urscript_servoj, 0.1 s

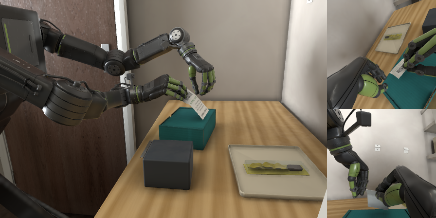R joints 59 6 -93 83 -39 -88 133, 598 60 163, 89 24 -37, 45 -49 75, 0, tips 15 38 124, 21 48 125, 4 51 125, -13 50 121, -28 49 109. L joints 63 13 -30 58 52 -77 -24, 662 115 149, 2 -2 -100, -71 70 -3, 8, tips 15 -35 125, 21 -58 126, 4 -58 125, -13 -59 121, -28 -61 109. Torso joints 373. Base. Camera 551 -797 347, -3 96 -28, 100 2 -3
servoj([1.0308, 0.0999, -1.6260, 1.4548, -0.6877, -1.5408, 2.3270]) # right
rq_move(255) # right
set_thumb([0.015, 0.038, 0.124]) # right
set_index([0.021, 0.048, 0.125]) # right
set_middle([0.004, 0.051, 0.125]) # right
set_ring([-0.013, 0.050, 0.121]) # right
set_little([-0.028, 0.049, 0.109]) # right
servoj([1.1048, 0.2286, -0.5317, 1.0160, 0.9045, -1.3448, -0.4205]) # left
rq_move(234) # left
set_thumb([0.015, -0.035, 0.125]) # left
set_index([0.021, -0.058, 0.126]) # left
set_middle([0.004, -0.058, 0.125]) # left
set_ring([-0.013, -0.059, 0.121]) # left
set_little([-0.028, -0.061, 0.109]) # left
set_torso([0.373])
set_base([0.000, 0.000, 0.0000])

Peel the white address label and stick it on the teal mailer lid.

servoj([1.0426, 0.1130, -1.6420, 1.4637, -0.6732, -1.5092, 2.2811]) # right
set_thumb([0.018, 0.046, 0.121]) # right
set_index([0.021, 0.049, 0.125]) # right
set_middle([0.004, 0.049, 0.125]) # right
set_little([-0.027, 0.049, 0.109]) # right
set_thumb([0.015, -0.036, 0.125]) # left
set_middle([0.004, -0.059, 0.125]) # left
set_base([0.000, 0.000, 0.0001])
